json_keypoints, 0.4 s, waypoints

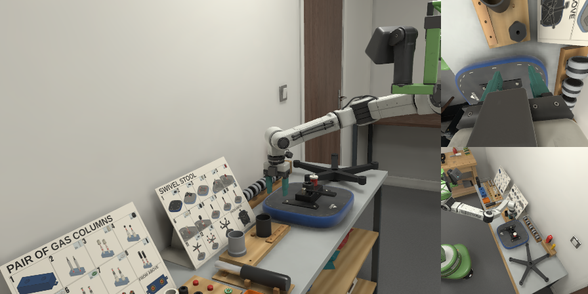R 922 -84 135, -1 0 -100, 100 -2 -1, 58. Base. Camera 291 1295 729, 52 -81 -25, -85 -53 -6
{"arm": {"points": [922.6, -84.1, 255.3, 883.1, -83.0, 135.5, 960.8, -84.7, 135.1]}, "base": [0.0, 0.0, 0.000]}

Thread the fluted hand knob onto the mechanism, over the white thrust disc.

{"arm": {"points": [946.2, -13.4, 229.9, 907.5, -12.6, 109.9, 985.3, -14.4, 110.0]}, "base": [0.0, 0.4, 0.000]}
